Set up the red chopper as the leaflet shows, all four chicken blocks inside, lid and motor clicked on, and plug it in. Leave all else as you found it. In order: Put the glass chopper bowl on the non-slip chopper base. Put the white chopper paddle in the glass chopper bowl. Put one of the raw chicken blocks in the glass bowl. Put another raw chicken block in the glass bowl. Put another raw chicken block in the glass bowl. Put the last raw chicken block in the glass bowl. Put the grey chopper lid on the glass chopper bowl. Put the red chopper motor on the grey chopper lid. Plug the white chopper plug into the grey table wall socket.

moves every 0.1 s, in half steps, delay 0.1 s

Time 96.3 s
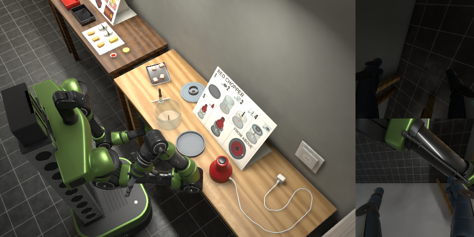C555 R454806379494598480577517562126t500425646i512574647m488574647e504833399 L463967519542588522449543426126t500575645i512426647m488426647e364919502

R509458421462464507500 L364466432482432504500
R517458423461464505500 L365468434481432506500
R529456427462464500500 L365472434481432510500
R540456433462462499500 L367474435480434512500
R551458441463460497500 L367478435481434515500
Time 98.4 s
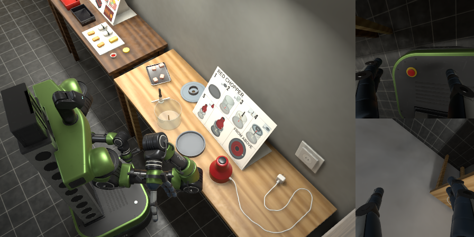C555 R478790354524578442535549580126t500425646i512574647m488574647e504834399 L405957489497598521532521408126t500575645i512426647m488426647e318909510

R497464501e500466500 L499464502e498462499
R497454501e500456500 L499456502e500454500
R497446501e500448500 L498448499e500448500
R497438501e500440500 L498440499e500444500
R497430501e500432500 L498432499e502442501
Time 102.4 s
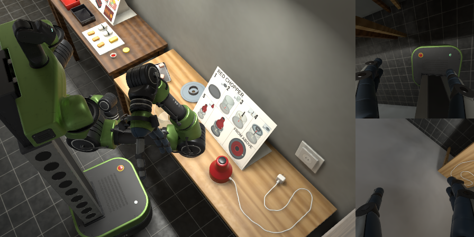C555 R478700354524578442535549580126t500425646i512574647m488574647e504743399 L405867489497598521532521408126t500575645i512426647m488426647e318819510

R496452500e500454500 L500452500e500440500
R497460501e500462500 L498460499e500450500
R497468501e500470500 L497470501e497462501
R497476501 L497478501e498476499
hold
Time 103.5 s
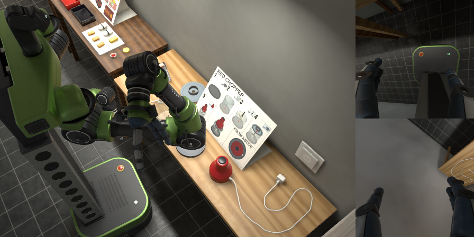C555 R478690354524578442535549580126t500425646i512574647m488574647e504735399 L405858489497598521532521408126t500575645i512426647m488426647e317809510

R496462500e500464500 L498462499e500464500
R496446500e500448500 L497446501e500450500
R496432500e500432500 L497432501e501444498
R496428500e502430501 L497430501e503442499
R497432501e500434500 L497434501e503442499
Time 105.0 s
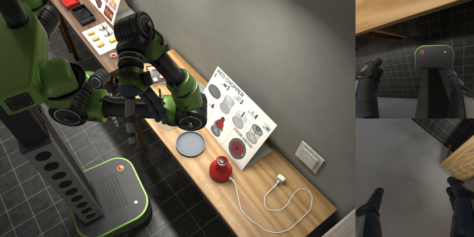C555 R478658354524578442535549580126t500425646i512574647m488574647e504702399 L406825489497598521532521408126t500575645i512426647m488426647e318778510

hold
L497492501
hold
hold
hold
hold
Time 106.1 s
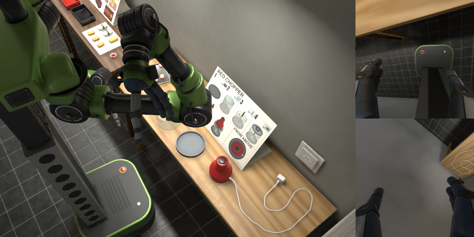C555 R487655352525578442534549580126t500425646i512574647m488574647e513700396 L412823484497598521534521408126t500575645i512426647m488426647e325775503

B529447516
R505502496 B532444517
B533442518
B532443518
B530446518
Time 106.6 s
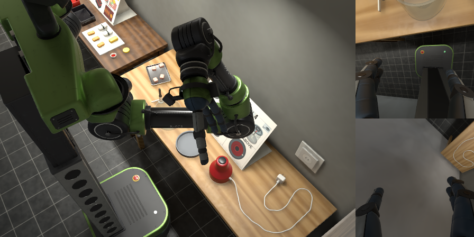C555 R523656341528578444528549583126t500425646i512574647m488574647e544700388 L439823469495598521540521411126t500575645i512426647m488426647e349775482

B528451516
B523458513
B517468509
B511479506
B506490503
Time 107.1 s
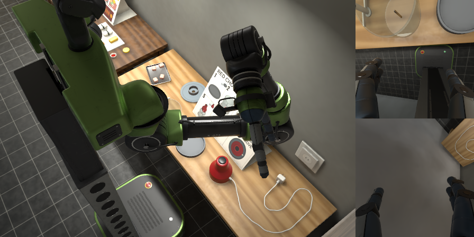C555 R546656334530578445525549584126t500425646i512574647m488574647e565699384 L457823459494598521543522413126t500575645i512426647m488426647e366774469

hold
hold
hold
hold
hold
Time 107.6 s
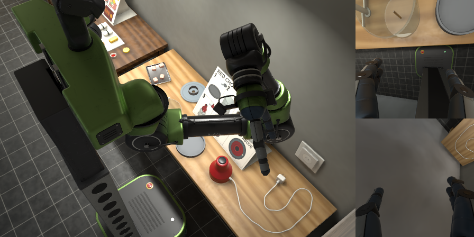C555 R545655336531578445525549584126t500425646i512574647m488574647e566700383 L456823460494598521544521413126t500575645i512426647m488426647e367775469

hold
hold
hold
hold
Lt500501500i500499500m500499500
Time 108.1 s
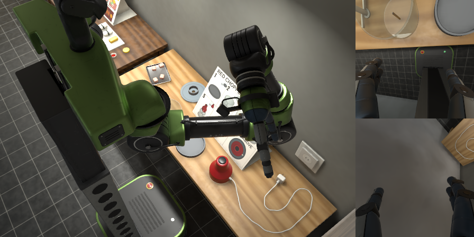C555 R546655335531578445525549584126t500425646i512574647m488574647e566700383 L457823459494598521544521413126t500575645i512426647m488426647e367775469

Lt500508496i500492496m500492496
Lt500518489i500482490m500482490
Lt500523484i500476485m500476485
Lt500520485i500479485m500479485
Li500488490m500488490
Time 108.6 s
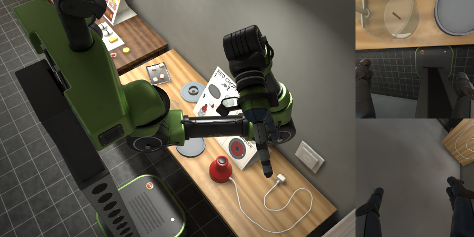C555 R546656335531578445525549584126t500425646i512574647m488574647e566700383 L457823459494598521544521413126t500598631i512403633m488403633e367775469

hold
hold
hold
R514512500493500507500 L507498515498496499500
R535528502484498513500 L516498533495492497500
R564552506468496522500 L531496560489484495500
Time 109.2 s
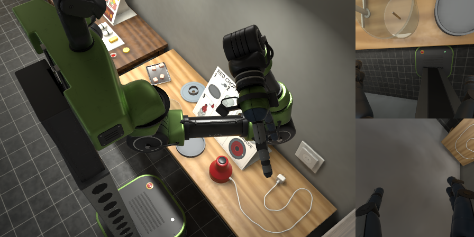C555 R547656335530578444524550583126t500425646i512574647m488574647e565703384 L458823460494598520544521413126t500603627i512400630m488400630e368775467

R586572509455494527500 L543494586486478493500
R603588516444488532500 L554494605484472491500
R609600522437484532500 L558492616482468490500
R607606528433478529500 L559492619482468490500
R602610532432472524500 L555492614482470490500
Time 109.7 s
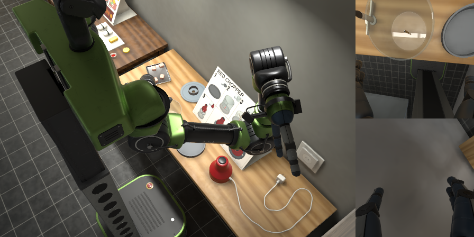C555 R565671337520561423507577563126t500425646i512574647m488574647e551740391 L467822477496600509559510420126t500603627i512400630m488400630e382780453

R593614538432466521500 L545494597486476493500
R586618540434460518500 L534494574489480495500
R580624543437454517500 L520496545
R571626545441450515500 L510496524
R561632545445444516500
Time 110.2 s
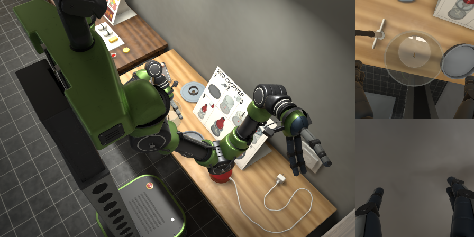C555 R584692344534526410485596522126t500425646i512574647m488574647e517772387 L475821493500600500570500429126t500603627i512400630m488400630e395783455

R551634545448440515500
R541638546453436519500
R530640548457434519500
R519642550464432524500
R511642551470430526500
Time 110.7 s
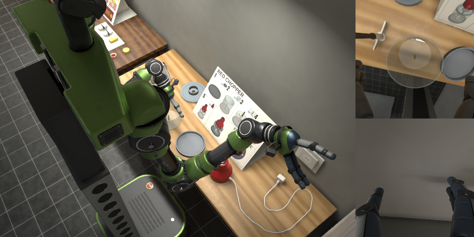C555 R594718353566503425474595481126t500425646i512574647m488574647e481784377 L475821494500600500570500429126t500603627i512400630m488400630e395783456

R502642553476430532500
R497640554479430534500t500504500i500496500m500496500
R491632555484434537500t500512500i500488500m500488500
R487626554487440540500t500512500
R483622556489442544500t500511499i500490499m500490499
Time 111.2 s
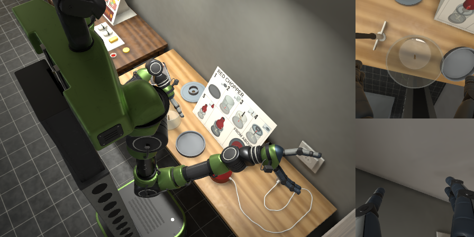C555 R595744364592510461471583453115t500433646i512565647m488565647e457783375 L475821494500600500570500429126t500603627i512400630m488400630e395783456

R481626560489444551500t500511500i500489500m500489500
R474628565490444556500t500511500i500489500m500489500
R468626568489446561500t500512500i500488500m500488500
R459624569488448562500t500501500i500499500m500499500
R451618571487450564500t500511500i500492500m500492500
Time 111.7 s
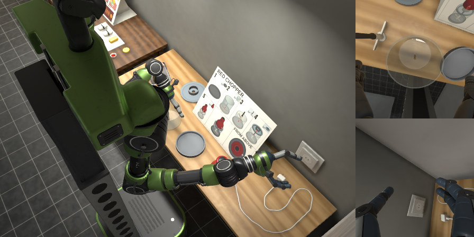C555 R591769378591540494465568436081t500450646i512549647m488549647e452782377 L475821494500600500570500429126t500603627i512400630m488400630e395783456

R443612572487452564500t500504500i500496500m500496500
R433604575484452565500t500504500
R425598577483452563500t500509499i500493500m500493500
R415590580481452562500t500521497i500484499m500484499
R406580579479452561500t500498500i500500499m500500499
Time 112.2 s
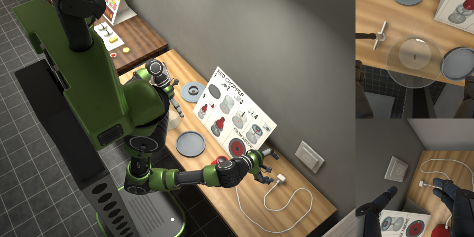C555 R579791393565574514465546418065t500460645i512542647m488542647e455783377 L475821494500600500570500429126t500603627i512400630m488400630e395783456

R398572577476452559500i500505500m500505500
R390564575475450558500
R382556572471448556500
R378546567471448553500
R373540560469448549500
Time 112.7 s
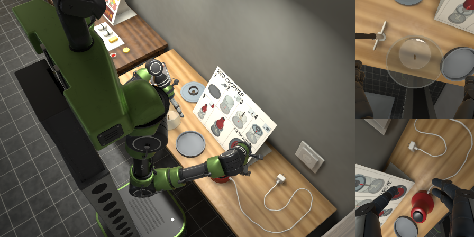C555 R558806408527595514481519404071t500455646i512543647m488543647e459784374 L475821494500600500570500429126t500603627i512400630m488400630e395783456

R385530549472452541500
R404520536477460533500
R434512522484470523500
R462504513
R481502506
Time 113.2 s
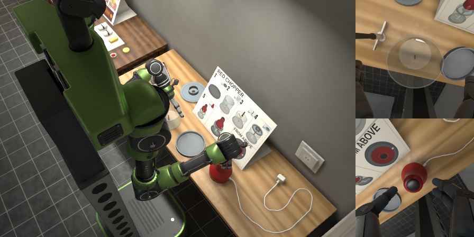C555 R539811415502600501506501400071t500455646i512544647m488544647e461784372 L475821494500600500570500429126t500603627i512400630m488400630e395783456

hold
hold
R498498499500500500500
R498498499
hold
hold
L497498498
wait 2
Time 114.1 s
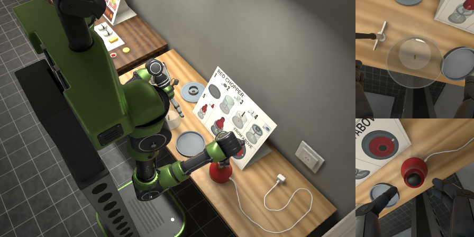C555 R537811416500600500508500400071t500455646i512544647m488544647e462784372 L475821494500600500570500429126t500603627i512400630m488400630e395783456

hold
L498502499
L497512498
L495524497500498500500
L493536495
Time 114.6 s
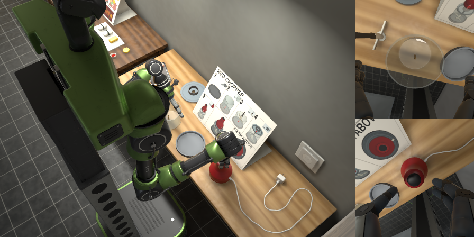C555 R537811416500600500508500400071t500455646i512544647m488544647e462784372 L475822493500600500571500429126t500603627i512400630m488400630e395783455

L495542497t500495504i500505503m500505503
L497540498t500487509i500513508m500513508
L498534499t500487509i500513508m500513508
L498522499t500489508i500512508m500512508
Lt500489507i500512508m500512508
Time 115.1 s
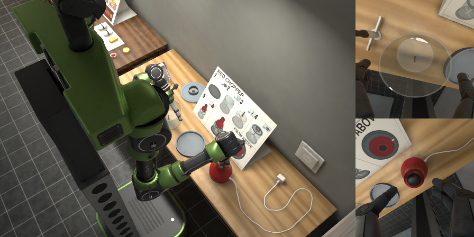C555 R537811416500600500508500400071t500455646i512544647m488544647e462784372 L475829493500600500571500430126t500590636i512413638m488413638e393782454

Lt500487508i500511507m500511507
Lt500488507i500512506m500512506
Lt500501500i500501500m500501500
Lt500492503i500505502m500505502
Lt500477507i500517505m500516505
L498498499t500461509i500529507m500528507
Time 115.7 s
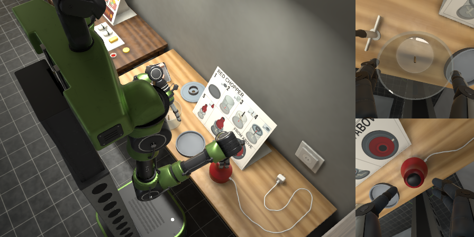C555 R537811416500600500508500400071t500455646i512544647m488544647e462784372 L475830493500600500571500430126t500580642i512424644m488424645e393782454

L498486499m500528507
L502470494t500458509i500533508m500532508
L517454473t500466509i500527508m500527508
L536444447t500473508i500522507m500521507
L559444419t500477508i500520507m500519507
L574450400t500465509i500530508m500529508
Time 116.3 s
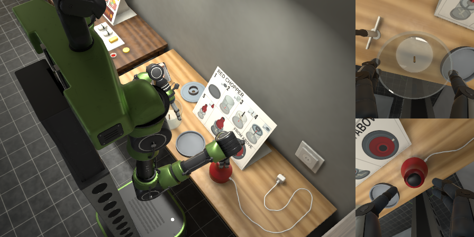C555 R537811416500600500508500400071t500455646i512544647m488544647e462784372 L478824489499600500571501430126t500579642i512423645m488424645e393783457

L585462388t500460509i500533508m500532508
L588474383m500533507
L589488382t500459508i500533507
L587498385m500532507
L571502401
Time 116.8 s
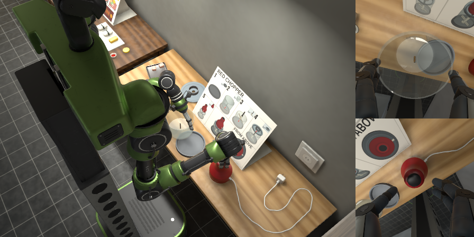C555 R537811416500600500508500400071t500455646i512544647m488544647e462784372 L494819468499600501571501430126t500579643i512424645m488425646e401784465

L553502420
L531500448
hold
hold
hold
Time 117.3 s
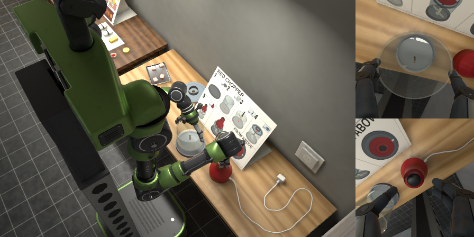C555 R537811416500600500508500400071t500455646i512544647m488544647e462784372 L503820455499600501571501430126t500579643i512424645m488425646e407784466

hold
hold
hold
L498510499
L498522499
L498532499
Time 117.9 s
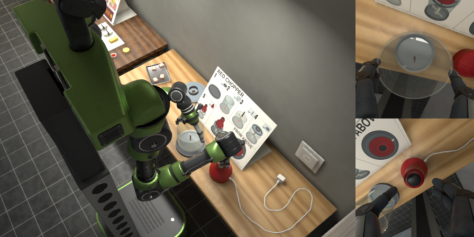C555 R537811416500600500508500400071t500455646i512544647m488544647e462784372 L503820455500600500571500430126t500579643i512424645m488425646e407784466

L498534499
L498532499
L498532499t500470508i500525507m500524506
L497522501t500490504i500508503m500508503
Lt500501500i500499500m500499500
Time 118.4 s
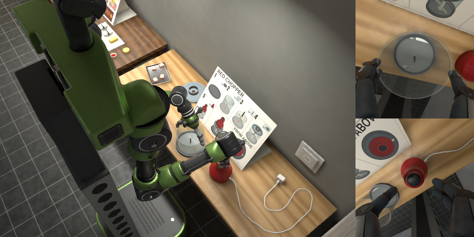C555 R537811416500600500508500400071t500455646i512544647m488544647e462784372 L503828455500600500571500430126t500579642i512424645m488424645e406784466

Lt500502500i500498499m500498499
L498496499t500497502i500504502m500505502
L498482499t500481507i500517506m500517506
L496464502500498500500t500466509i500528508m500528508
L490452515502494501500t500461508i500531507m500531507
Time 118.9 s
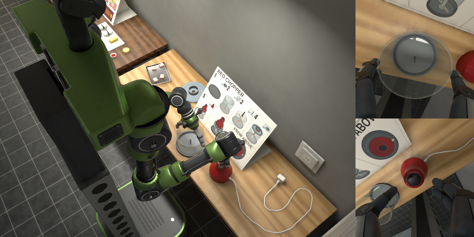C555 R537811416500600500508500400071t500455646i512544647m488544647e462784372 L503827455500600500571500430126t500580643i512424646m488425646e405784466

L479448534503488502500t500460508i500533507m500533507
L463456567503482502500
L447464597505478503500
L434478620505476503500
L429486631503476502500
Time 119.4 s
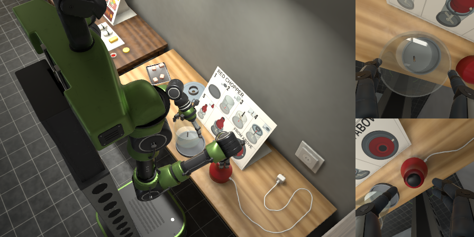C555 R537811416500600500508500400071t500455646i512544647m488544647e462784372 L498820466499600502577502437126t500578643i512426646m488427646e401784465

L424492635503476502500
L424492635503476502500
L422490633504476501500
L422486633503474499500
L419482634501472498500
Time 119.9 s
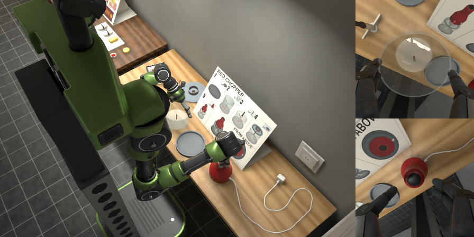C555 R537811416500600500508500400071t500455646i512544647m488544647e462784372 L484818492497600502587503450126t500578643i512426646m488427646e397783458

L418480633501468498500
L419484631499468497500
L421492625499468497500
L431500606499476497500
L446506582498482499500
